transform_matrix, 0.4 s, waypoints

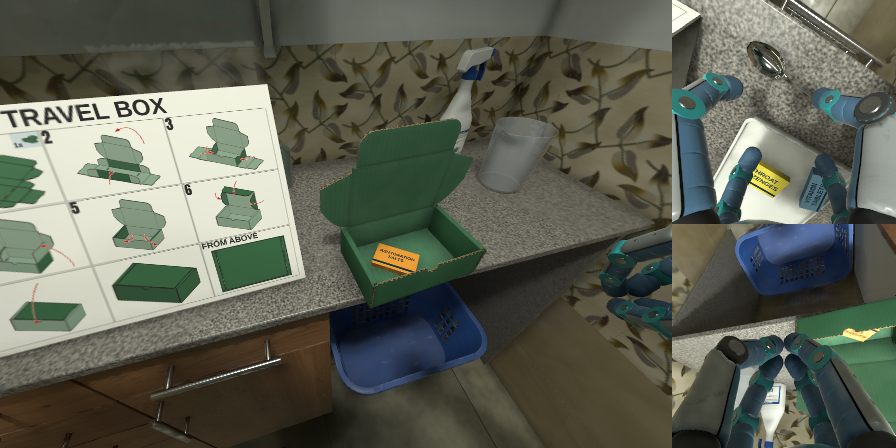R 318 -197 177, 41 0 -91, 52 82 24, 7, tips 0 -10 123, 10 0 127, 0 10 123, -10 0 123. L 155 603 79, 4 -13 -99, -97 -23 -1, 59, tips 0 36 123, 47 0 123, 0 -36 123, -48 0 123. Base. Head 12 42. Camera 157 18 357, 73 16 -67, 21 -98 0
right matrix: -0.747 0.524 0.408 0.318 0.575 0.818 0.003 -0.197 -0.333 0.237 -0.913 0.177; gripper: 0.007; thumb: 0.000 -0.010 0.123; index: 0.010 0.000 0.127; middle: 0.000 0.010 0.123; ring: -0.010 0.000 0.123
left matrix: 0.224 -0.974 0.035 0.155 -0.965 -0.227 -0.129 0.603 0.133 -0.005 -0.991 0.079; gripper: 0.059; thumb: 0.000 0.036 0.123; index: 0.047 0.000 0.123; middle: 0.000 -0.036 0.123; ring: -0.048 0.000 0.123
base: 0.000 0.000 0.000
head: 0.211 0.733

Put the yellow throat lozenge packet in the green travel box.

right matrix: -0.748 0.524 0.408 0.318 0.575 0.818 0.002 -0.197 -0.332 0.236 -0.913 0.177; thumb: 0.000 -0.011 0.123; index: 0.009 0.000 0.127
left matrix: 0.357 -0.934 0.016 0.220 -0.933 -0.358 -0.031 0.667 0.034 -0.004 -0.999 0.082; index: 0.048 0.000 0.123; ring: -0.047 0.000 0.123
